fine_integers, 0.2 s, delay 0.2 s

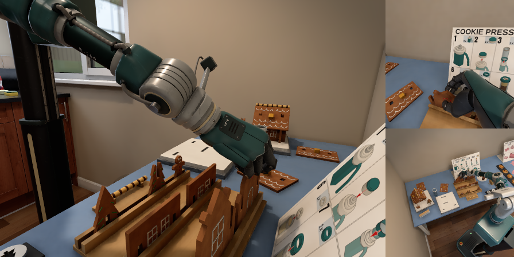R 688 -363 137, 24 56 -79, 91 -41 -1, 21, tips 15 28 124, 24 65 125, 6 65 125, -10 40 66, -21 39 60. Base. Camera 622 -772 308, -12 96 -25, 99 13 2
68813,-36299,13656,-22466,-14535,-7525,2129,1512,2849,12431,2365,6497,12522,593,6459,12538,-990,4025,6616,-2149,3920,5976,0,0,0

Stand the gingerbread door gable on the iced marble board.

68784,-36311,13658,-22472,-14534,-7522,2107,1513,2926,12443,2384,6527,12556,591,6474,12545,-918,4022,6629,-2109,3870,5906,2,-6,-1
